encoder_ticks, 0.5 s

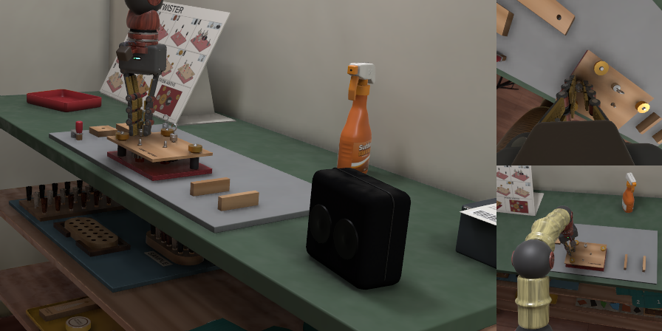R joints -14 10 30 89 0 51 -31, 579 139 81, 1 0 -100, 72 -70 1, 13. Torso joints 295. Base. Camera 68 -1362 435, 44 86 -26, 89 -44 7
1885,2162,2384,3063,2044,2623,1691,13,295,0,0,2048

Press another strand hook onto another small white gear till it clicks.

1885,2176,2393,3062,2044,2615,1691,0,294,0,0,2048
